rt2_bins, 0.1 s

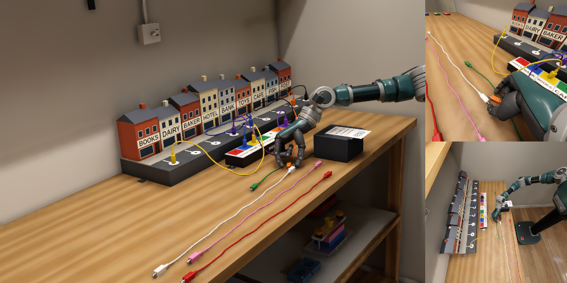R 548 10 14, -27 43 -86, 84 54 0, 17, tips 16 24 124, 15 69 125, 6 44 75, -10 40 67, -22 39 60. Base. Camera -160 1148 550, 62 -71 -32, -77 -64 -8

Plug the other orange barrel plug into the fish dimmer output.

0 130 125 128 128 128 128 219 128 131 128 128 124 128 128 128 128 128 128 128 128 128 128 128 128 128
